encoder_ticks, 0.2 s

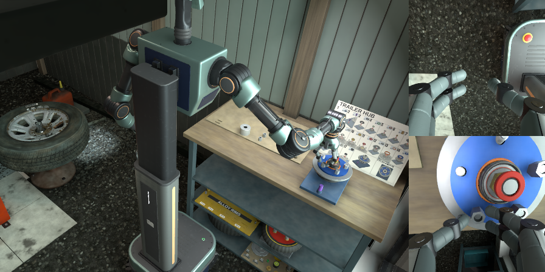R joints 2 55 84 50 -88 82, 419 -574 992, 0 -9 -100, 4 -100 9, 22, tips 0 -20 145, 12 19 147, -12 19 146. L joints -32 8 72 0 -41 89, 104 330 659, -2 12 -99, -8 -99 -12, 30, tips 0 24 145, 12 -23 147, -12 -23 147. Torso joints 886. Base. Camera -888 -794 2028, 64 45 -62, 61 -79 6
2074,2672,2999,2614,1043,2986,22,0,-20,145,12,19,147,-12,19,146,1683,2143,2869,2051,1579,3066,30,0,24,145,12,-23,147,-12,-23,147,886,0,0,2048

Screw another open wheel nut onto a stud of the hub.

2036,2701,3018,2653,1092,2691,22,0,-20,145,12,20,147,-12,20,146,1683,2143,2869,2051,1579,3066,30,0,24,146,12,-23,147,-12,-23,147,886,0,0,2048
